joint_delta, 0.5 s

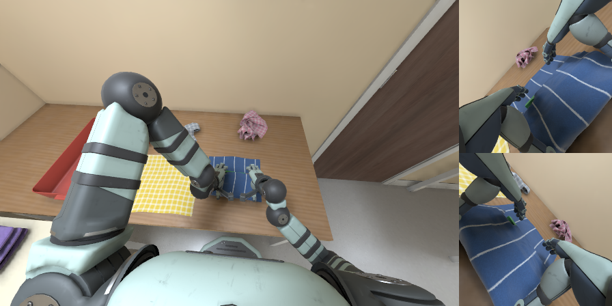R joints 8 20 134 133 -33 90 -169, 392 -58 35, -2 12 -99, 98 18 1, 81, tips 13 -31 89, 18 110 90, 3 111 90, -10 110 88. L joints 118 0 34 133 36 46 21, 389 59 30, -1 -12 -99, -99 11 0, 81, tips 13 31 89, 18 -110 90, 3 -111 91, -11 -111 88. Torso joints 717. Base. Head 5 55. Camera 125 6 639, 57 5 -82, 9 -100 0

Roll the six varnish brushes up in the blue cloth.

R484487509484493478478500t500500500i500500500m500500500r500500500 L487505493473480492468499t499500500i500500500m500500500r500501501
